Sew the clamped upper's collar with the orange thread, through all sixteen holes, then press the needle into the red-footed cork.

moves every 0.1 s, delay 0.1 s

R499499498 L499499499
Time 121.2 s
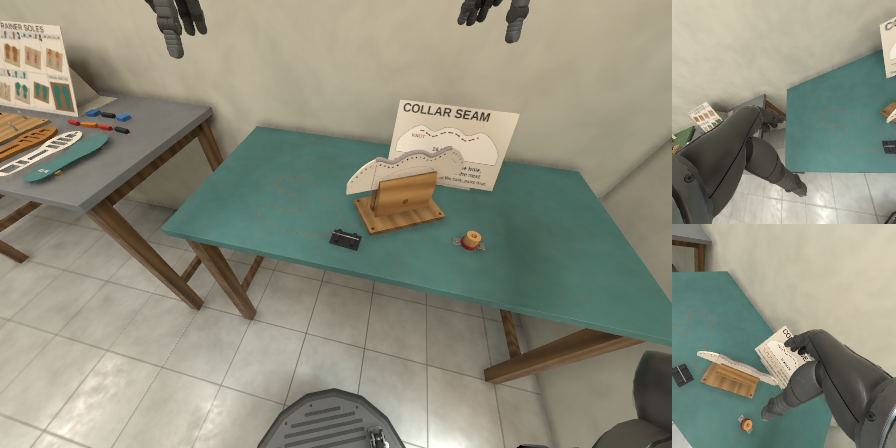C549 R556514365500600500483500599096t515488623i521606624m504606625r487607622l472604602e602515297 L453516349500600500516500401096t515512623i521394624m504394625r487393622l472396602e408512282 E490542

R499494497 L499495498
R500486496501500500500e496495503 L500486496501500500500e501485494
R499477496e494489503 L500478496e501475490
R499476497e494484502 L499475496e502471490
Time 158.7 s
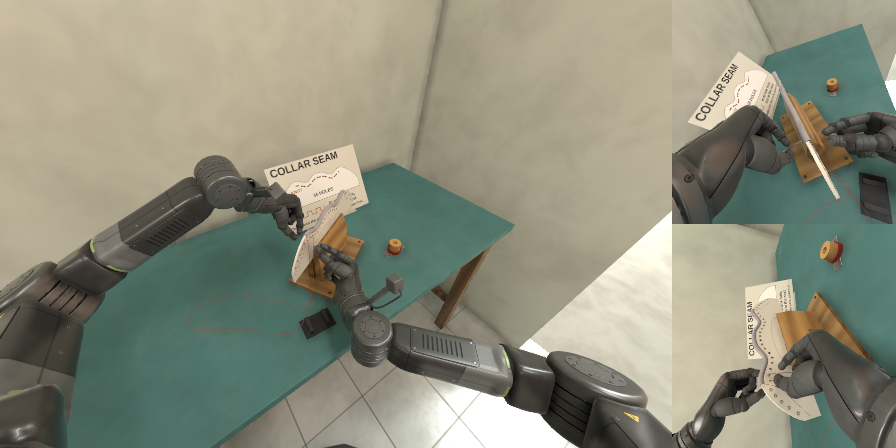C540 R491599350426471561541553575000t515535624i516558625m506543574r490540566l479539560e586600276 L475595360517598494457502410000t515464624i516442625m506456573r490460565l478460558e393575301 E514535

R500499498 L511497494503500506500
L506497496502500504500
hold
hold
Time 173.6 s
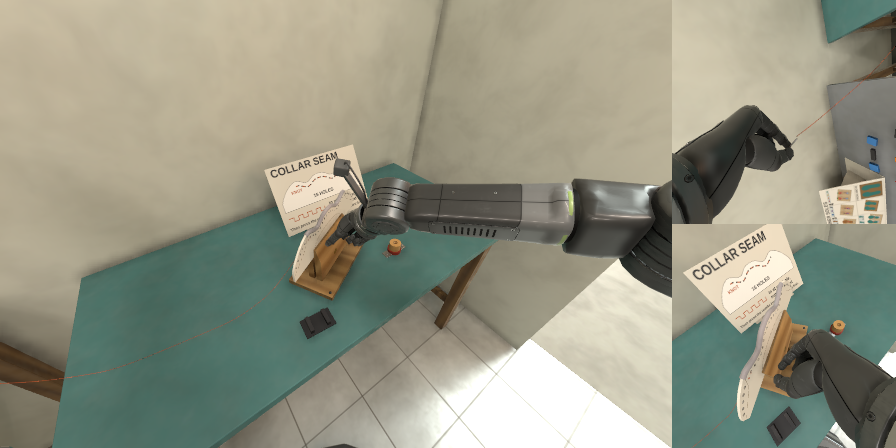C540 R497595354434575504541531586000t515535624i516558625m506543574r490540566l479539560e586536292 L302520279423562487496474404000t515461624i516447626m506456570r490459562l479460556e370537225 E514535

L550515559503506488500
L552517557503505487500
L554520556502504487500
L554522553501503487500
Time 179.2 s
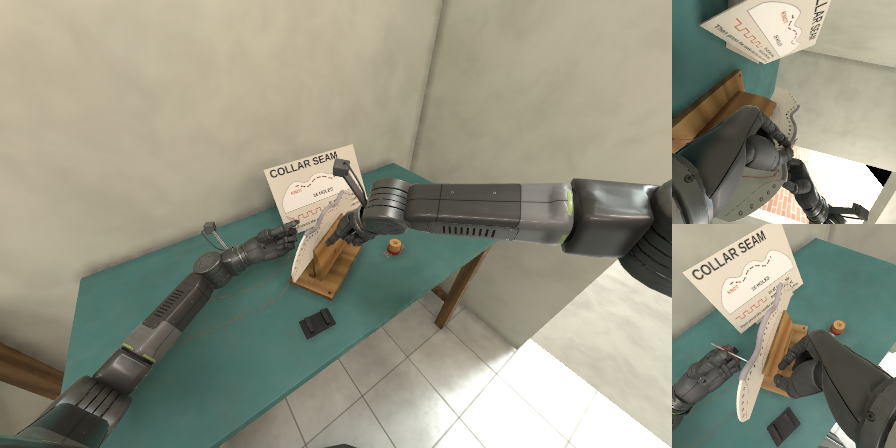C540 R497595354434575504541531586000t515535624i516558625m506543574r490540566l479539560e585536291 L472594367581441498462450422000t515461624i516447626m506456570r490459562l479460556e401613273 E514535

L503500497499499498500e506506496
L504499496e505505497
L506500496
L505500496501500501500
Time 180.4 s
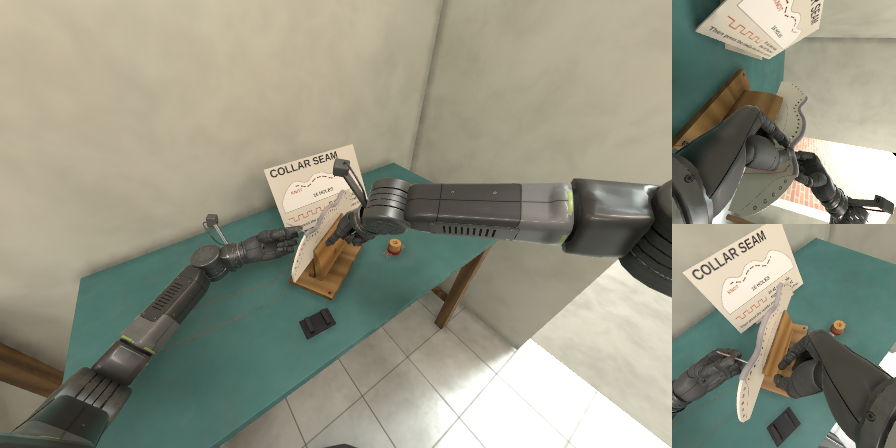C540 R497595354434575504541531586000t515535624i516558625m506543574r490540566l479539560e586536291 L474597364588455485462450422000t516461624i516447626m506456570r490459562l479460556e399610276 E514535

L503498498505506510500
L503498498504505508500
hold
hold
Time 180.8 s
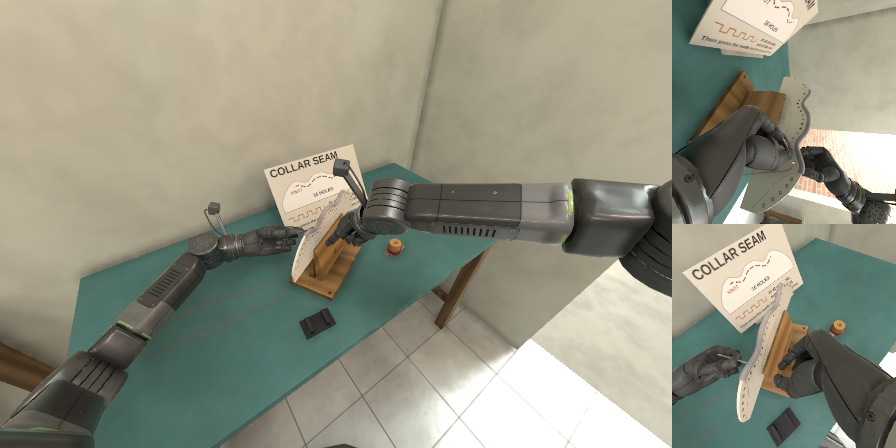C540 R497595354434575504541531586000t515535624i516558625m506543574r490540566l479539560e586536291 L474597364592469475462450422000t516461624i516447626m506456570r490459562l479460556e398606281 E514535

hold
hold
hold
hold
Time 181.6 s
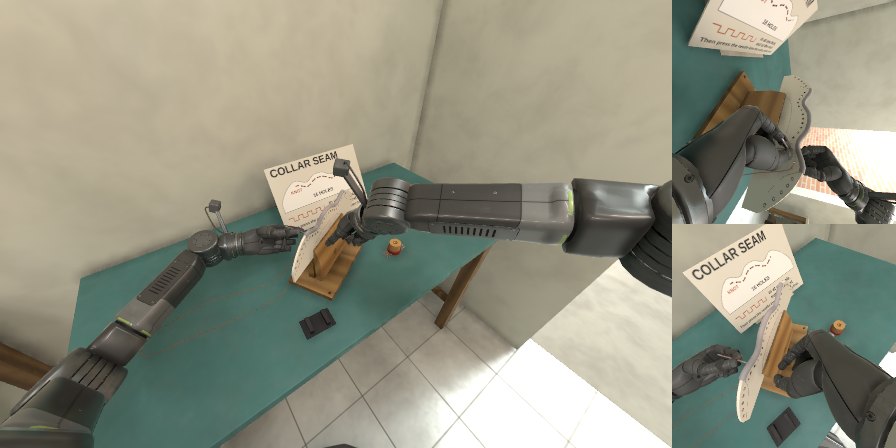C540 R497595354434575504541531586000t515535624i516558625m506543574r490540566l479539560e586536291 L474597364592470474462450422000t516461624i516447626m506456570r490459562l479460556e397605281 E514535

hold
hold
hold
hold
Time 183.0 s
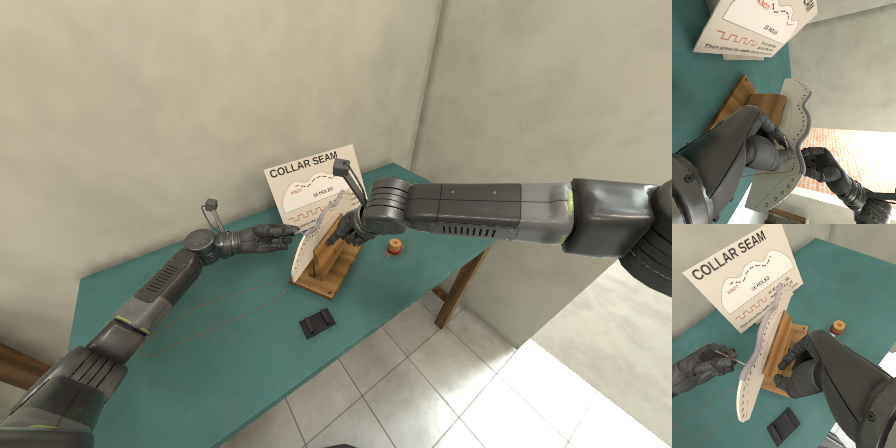C540 R497595354434575504541531586000t515535624i516558625m506543574r490540566l479539560e585536291 L472597365592470474462450422000t515461624i516447626m506456570r490459562l479460556e397605282 E514535

L501498498
hold
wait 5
L502499498500497499500
L502499496499494498500
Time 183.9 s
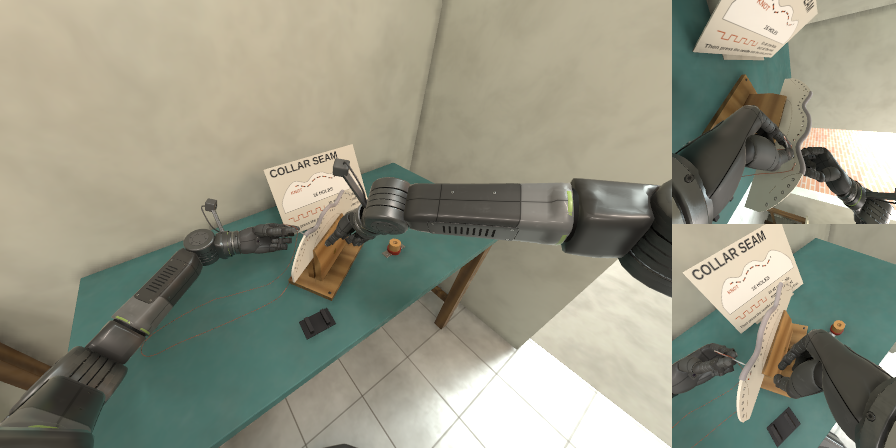C540 R497595354434575504541531586000t515535624i516558625m506543574r490540566l479539560e585536291 L472597365592470474462450422000t515461624i516447626m506456570r490459562l479460556e397605282 E514535

L503500495499492497500
L502499496499493497500
L502499497499494498500
L502498497500496499500
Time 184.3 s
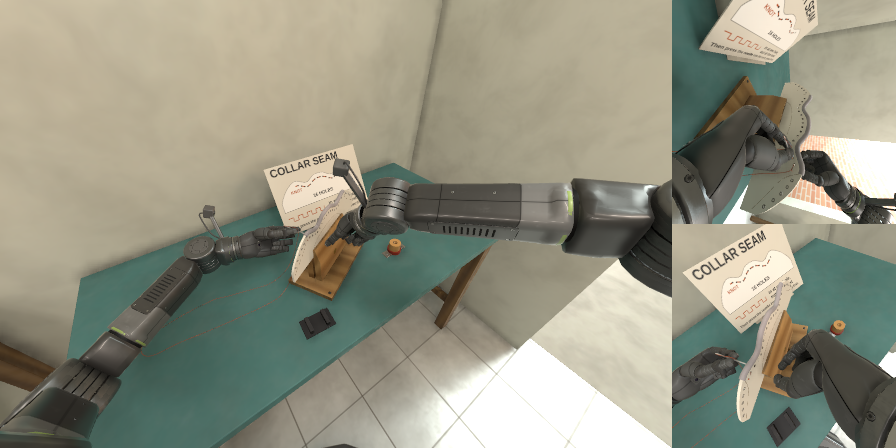C540 R497595354434575504541531586000t515535624i516558625m506543574r490540566l479539560e585536291 L472597364593467483467450420000t515461624i516447626m506456570r490459562l479460556e396607277 E514535

L503499497500498499500
L505499497
L506499497
L506499496
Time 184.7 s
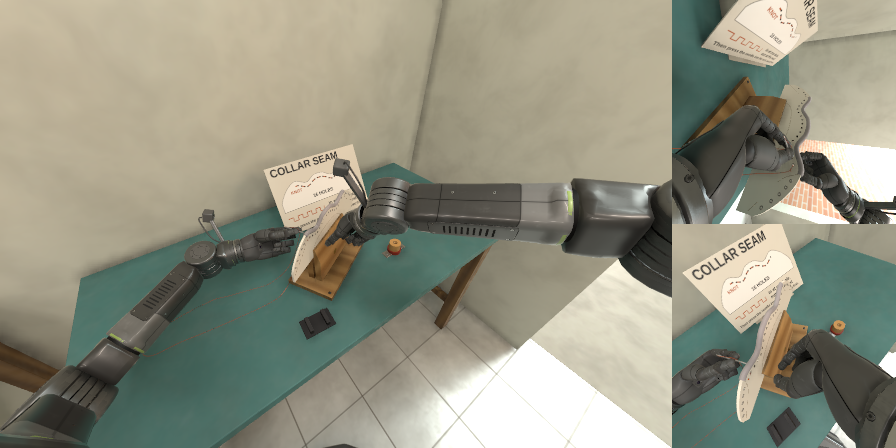C540 R497595354434575504541531586000t515535624i516558625m506543574r490540566l479539560e585536291 L473597364593465487470450419000t515461624i516447626m506456570r490459562l479460556e396608275 E514535

L505499496
L505499496e498498500
L505498497
L504498497
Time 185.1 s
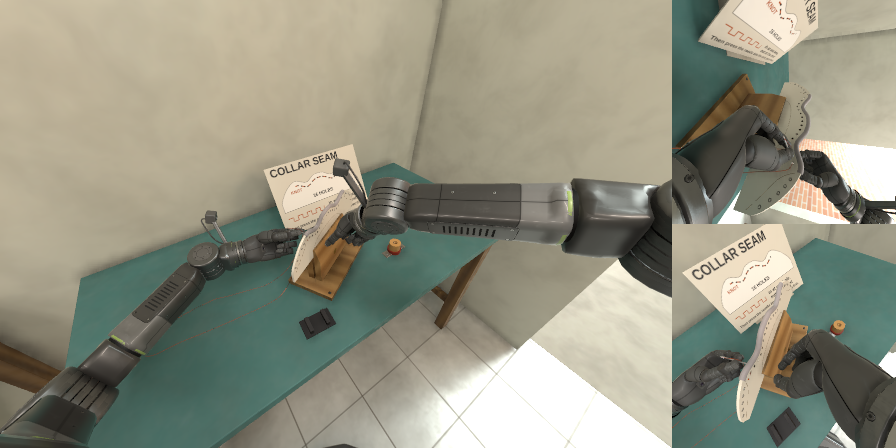C540 R497595354434575504541531586000t515535624i516558625m506543574r490540566l479539560e585536291 L475597363593465487470450419000t515461624i516447626m506456570r490459562l479460556e396608275 E514535

L503498498
hold
hold
hold
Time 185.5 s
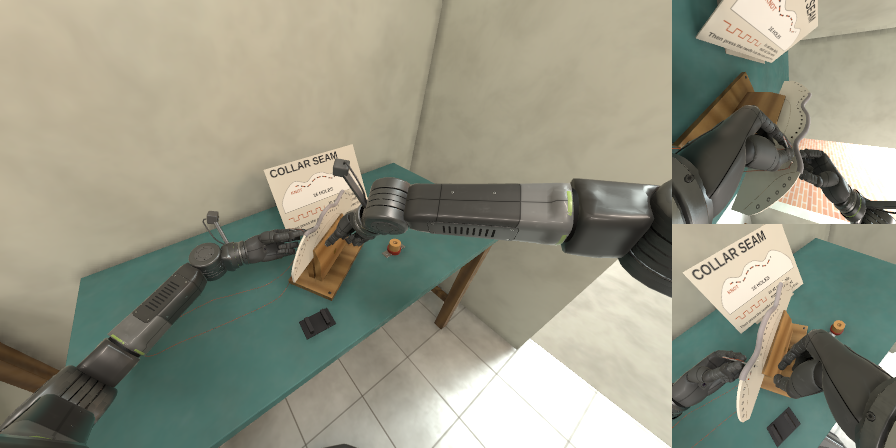C540 R497595354434575504541531586000t515535624i516558625m506543574r490540566l479539560e585536291 L476597362593465487469450419000t515461624i516447626m506456570r490459562l479460556e396607275 E514535

hold
hold
L501499498
L500499496
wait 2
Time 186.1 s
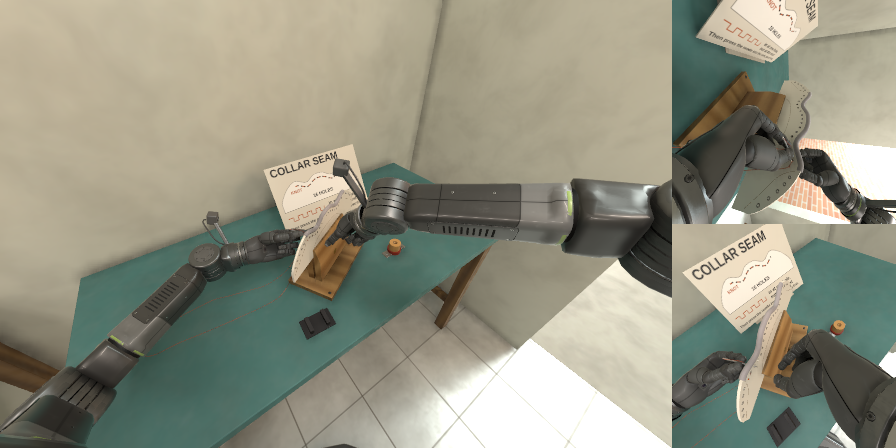C540 R497595354434575504541531586000t515535624i516558625m506543574r490540566l479539560e585536291 L476597362593465487469450419000t515461624i516447626m506456570r490459562l479460556e395607275 E514535

hold
hold
hold
hold
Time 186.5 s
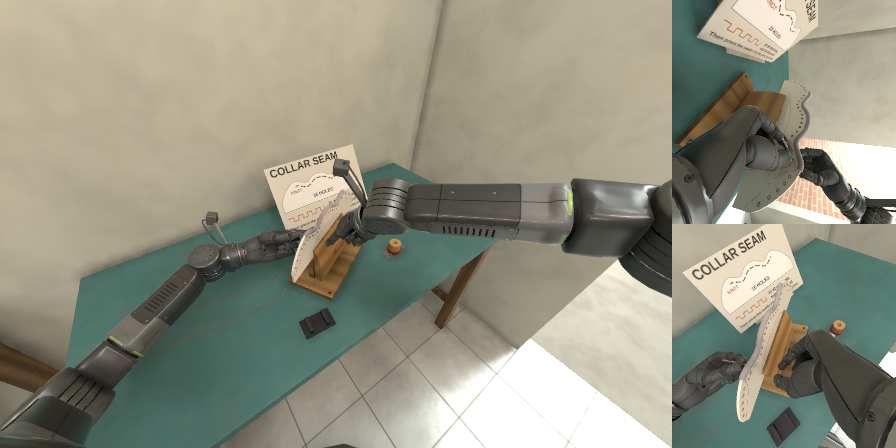C540 R497595354434575504541531586000t515535624i516558625m506543574r490540566l479539560e585536291 L476597362593465487470450419000t515461624i516447626m506456570r490459562l479460556e395607275 E514535

R495498502499499497500 L504499498
R489498505497498494500 L506499497
R485497506496497491500 L508498497
R485498506496497491500e470493507 L507498497
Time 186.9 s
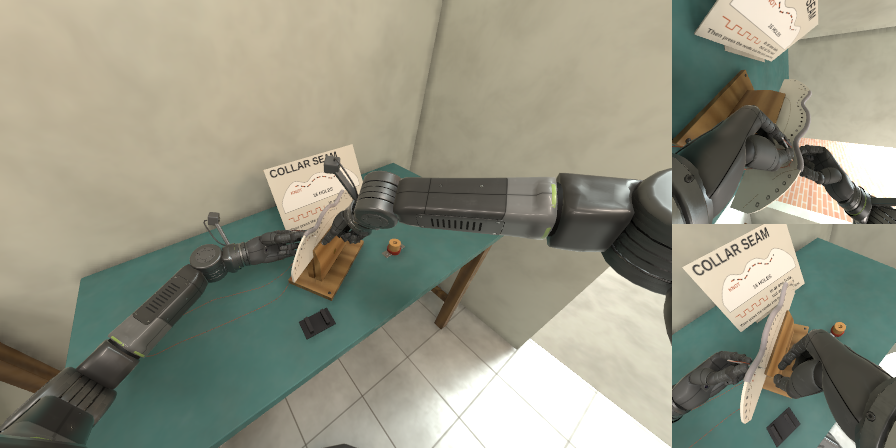C540 R494595355438579501541531586000t515535624i516558625m506543574r490540566l479539560e582536292 L477597361593465487469450419000t515461624i516447626m506456570r490459562l479460556e395608275 E514535

R487497505497497492500 L507498497
R490498503498498494500 L506499497
R494497502498499496500 L505499497
R496498501499499497500
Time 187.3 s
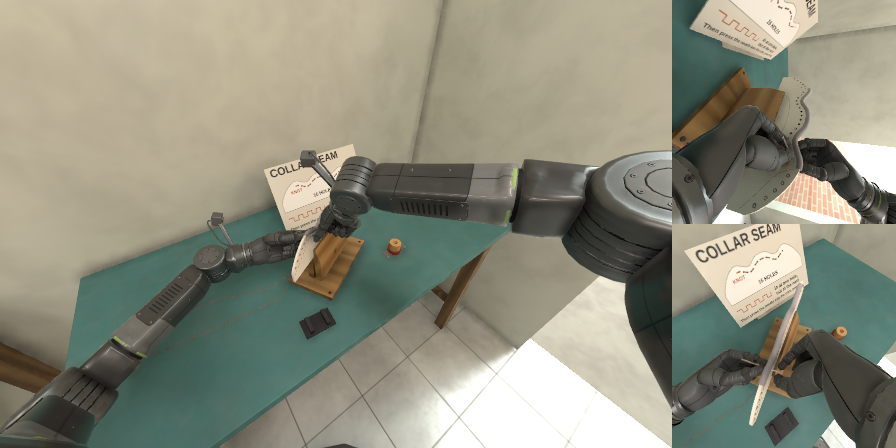C540 R489595357447584495541531586000t515535624i516558625m506543574r490540566l479539560e572533294 L480597361593465487470450419000t516461624i516447626m506456570r490459562l479460556e396608275 E514535

L503499498
R500499499
hold
hold
hold
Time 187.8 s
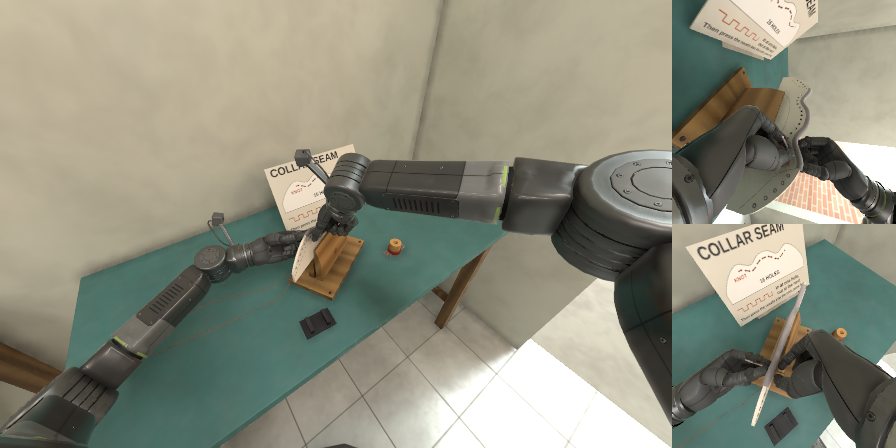C540 R489595358448585494541531586000t515535624i516558625m506543574r490540566l479539560e569533295 L480597361593465487470450419000t516461624i516447626m506456570r490459562l479460556e396608275 E514535

hold
R501498497
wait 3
Rt500502500i500499500
Rt500504500i500496500
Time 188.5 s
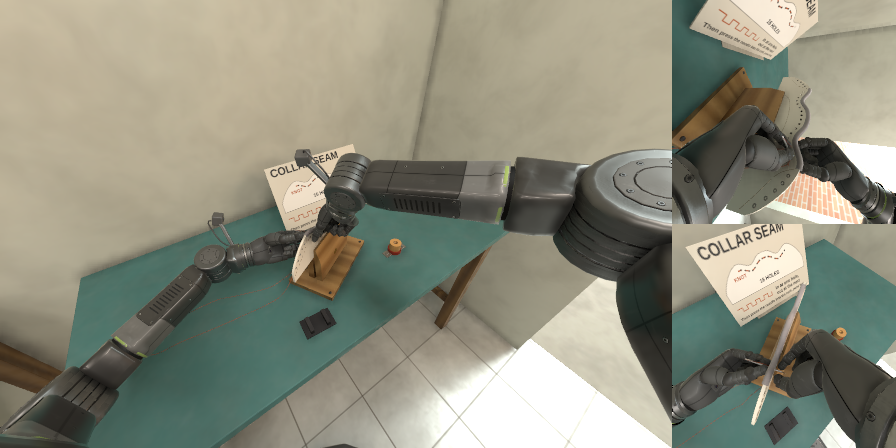C540 R489595357448585494541531586000t515535624i516558625m506543574r490540566l479539560e570533295 L480597361593465487470450419000t516461624i516447626m506456570r490459562l479460556e396608275 E514535

Rt500504500
Rt500504500i500496500
Rt500504500i500496500
Rt500502500
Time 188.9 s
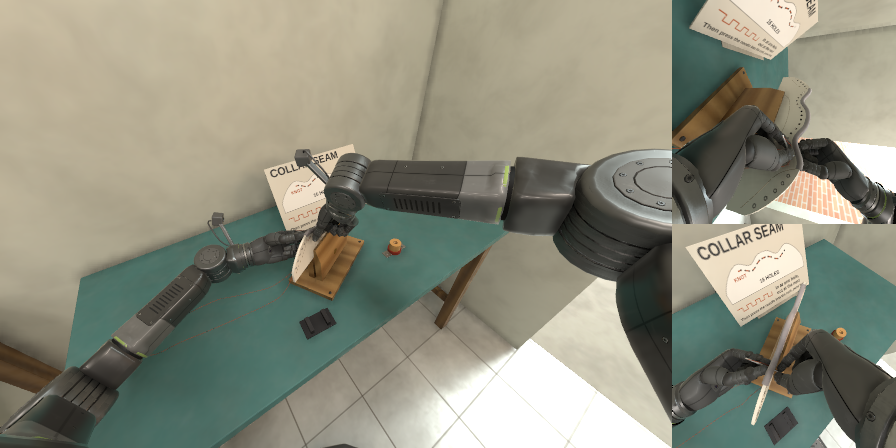C540 R489595357448585494541531586000t515539624i516555626m506543574r490540566l479539560e570533295 L480597361593465487470450419000t516461624i516447626m506456570r490459562l479460556e396608275 E514535

Rt500502499i500498499m500500499r500500499l500501499
Rm500500498r500500498l500501498
Rm500500497r500500497
Rt500503499i500497499l501500498
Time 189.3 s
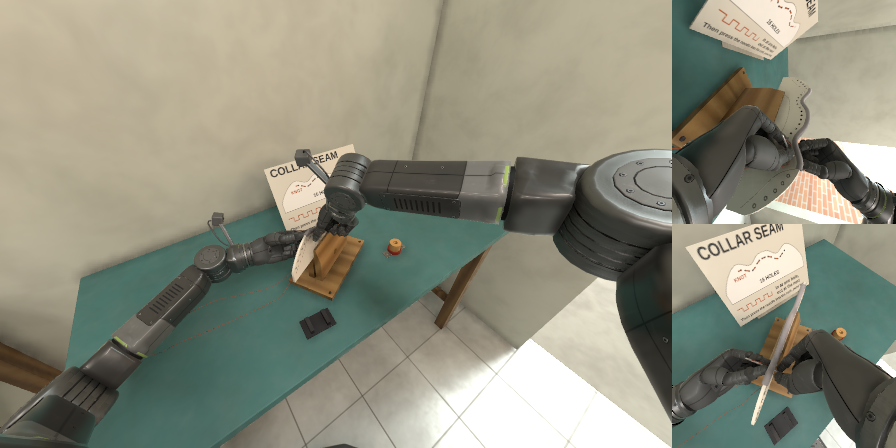C540 R489595357448585494541531586000t515540624i516554625m506543573r490540565l478540558e570533295 L480597361593465487470450419000t516461624i516447626m506456570r490459562l479460556e396608275 E514535

hold
hold
Li500502499
Lt499500500i500499499m500500502r500500502l500500501
Lt499503500i499496500m500500504l500500502
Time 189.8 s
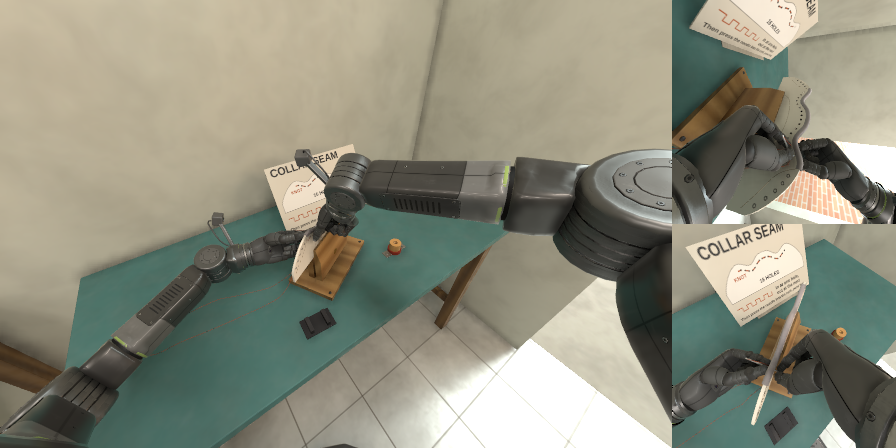C540 R489595357448585494541531586000t515540624i516554625m506543571r490540563l479539557e570533295 L480597361593465487470450419000t516460624i516447626m506456570r490459562l479460556e396608275 E514535

Lt499504500i499495500r500500502
Lt499505500r500500502l500500502
Lt499505501i500498500
R503499497501500498500 L500499498t498505501
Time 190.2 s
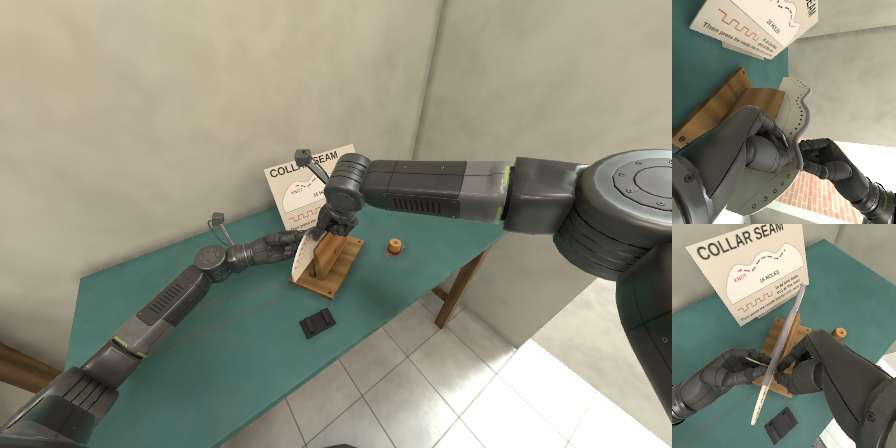C540 R489595357448585494541531586000t515540624i516554625m506543571r490540563l479539557e569533295 L480597361593465487470450419000t516462623i516442626m506456574r490459565l478461559e396608275 E514535

R506498495502500495500 L496499499t498506502
R510499493504500492500 L493501500t498505501
R511500493506500489500 L490503501t499502501
R511502492507499486500e494493500 L490505501t501498500
